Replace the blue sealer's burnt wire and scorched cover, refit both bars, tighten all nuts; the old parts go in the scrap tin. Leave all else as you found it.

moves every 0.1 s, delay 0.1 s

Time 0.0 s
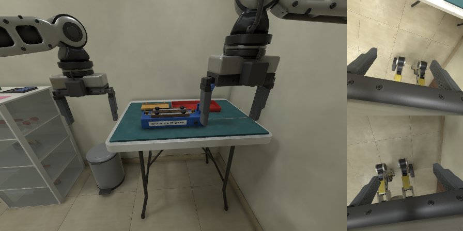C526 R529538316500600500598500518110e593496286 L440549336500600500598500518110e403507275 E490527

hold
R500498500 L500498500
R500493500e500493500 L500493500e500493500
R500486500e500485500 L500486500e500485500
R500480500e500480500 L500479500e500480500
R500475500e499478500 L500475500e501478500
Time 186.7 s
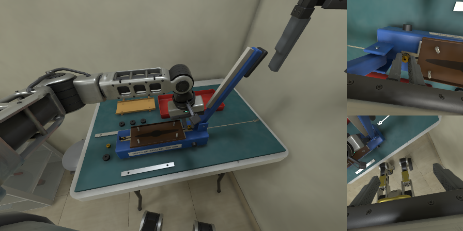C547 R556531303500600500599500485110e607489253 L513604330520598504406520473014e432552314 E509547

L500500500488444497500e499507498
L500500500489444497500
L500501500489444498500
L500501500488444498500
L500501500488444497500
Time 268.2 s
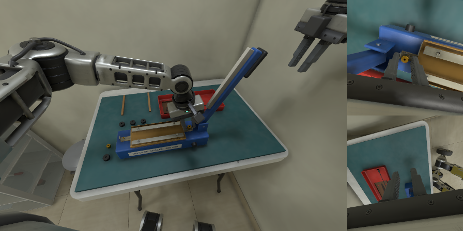C547 R587550342500600500520500402024e604505272 L513604330520598504410520461025e433536316 E509547

L500500500488443497500e500502500
L500500500488443498500
L500500500488444498500
L500501500488444498500e500501500
L500500500489443498500
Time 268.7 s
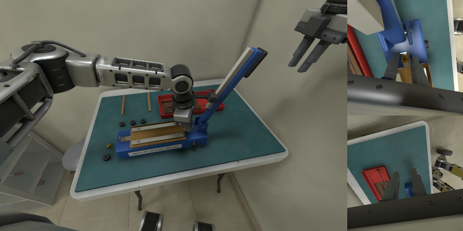C547 R587550342500600500519500402024e604505272 L513604330520598503492505400025e432537316 E509547

L501499500489443498500
L500500499488443497500e500501500
L500500500488443497500
L500500500488443498500
L500500500488443498500
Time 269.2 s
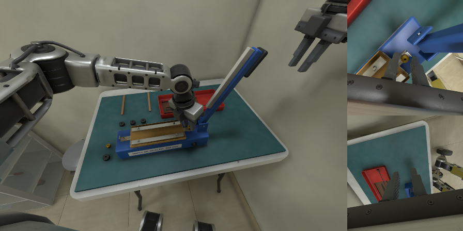C547 R587549342500600500520500402024e604504272 L513604330520598504583485447025e432538316 E509547

L500500500489447498500e500501500
L500500500493467498500
hold
hold
L500500500500500500500
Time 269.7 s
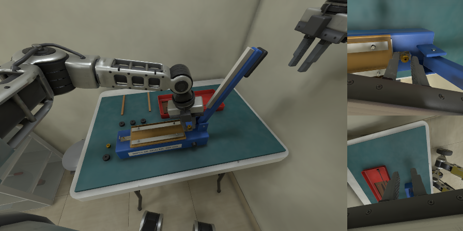C547 R587549342500600500520500402024e604504272 L513604330521598504598479496025e432538316 E509547

hold
L500500500500500500475
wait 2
L500500500
L500500500501504500500
L500500500505524501500
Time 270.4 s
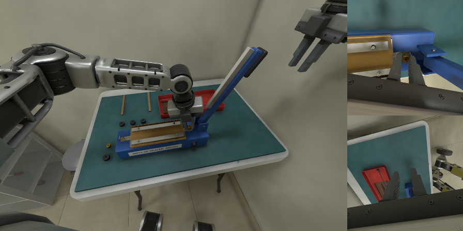C547 R587549342500600500520500402024e604504272 L513604330521598504598480494014e432538316 E509547

L500500500509545502500
L500500500511554502500e500498500
L500500500512556502500
L500501500512557502500e499497500
L500501500512557502500
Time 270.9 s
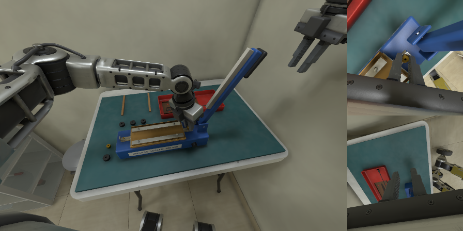C547 R587550342500600500520500402024e604505272 L513604330520598504550493414014e432538316 E509547

L500501500512557502500e500497500
L500501500512557502500
L500500500512557503500
L500500500513557503500e503494501
L500500500513557502500
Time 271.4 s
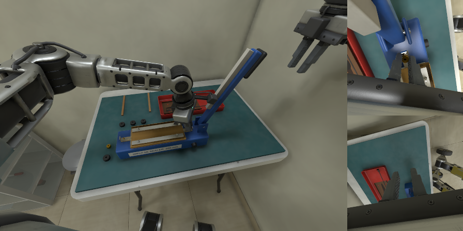C547 R587550342500600500519500402024e604505272 L513604330520598503448513416014e433536316 E509547

L500500500513557501500
L500500500513557501500
L500500500513557501500e500497500
L500500500512557502500
L500500500512557502500
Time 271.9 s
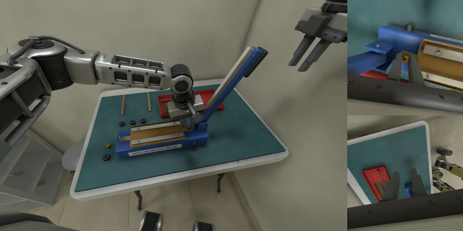C547 R587549342500600500520500402024e604505272 L513604330520598504402520498014e433535316 E509547

L500501500512557502500e499498500
L500501500511553501500
L500501500507533501500
hold
hold
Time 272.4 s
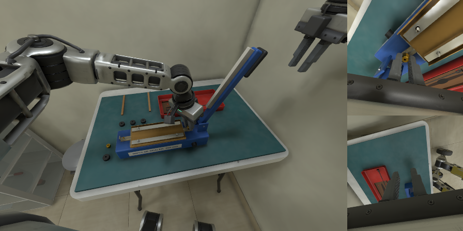C547 R587549342500600500519500402024e604505272 L513604330521598505433511573014e433534316 E509547

hold
L500501500499500500511
hold
hold
hold
L500499500498487499500
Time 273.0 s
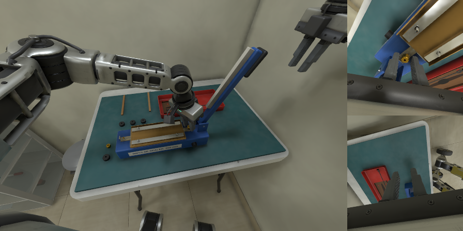C547 R587549342500600500520500402024e604505272 L513604330520598504433511574025e433534316 E509547

L500500500493464499500
L500500500489449498500e500500500
L500500500488444498500
L500500500488443498500
L500500500488443498500e500501500
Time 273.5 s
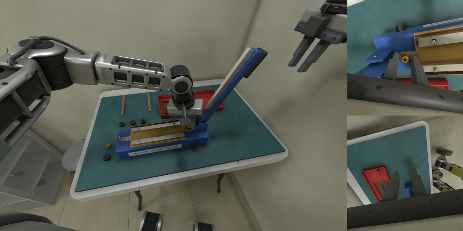C547 R587550342500600500520500402024e604505272 L513605330520598504402520504025e432536316 E509547

L500500500489443498500
L500500500489443498500
L500500500488444497500e500501500
L500500500488444497500
L500500500488443498500
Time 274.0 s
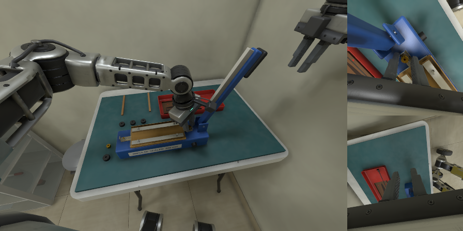C547 R587550342500600500520500402024e604505272 L513604330521598504452514413025e432536316 E509547

L500500500488443498500e500502500
L500500500488443498500
L500500500488443498500
L500500500488443498500e500500500
L500500500488443497500
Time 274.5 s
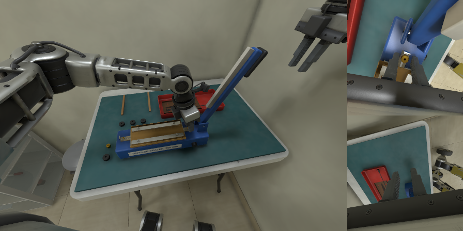C547 R587549342500600500519500402024e604504272 L513604330520598504554492416025e432537316 E509547

L500500500488444497500
L500500500488444498500
L500500500491456499500e501501500
L500500500496478499500
L500500500
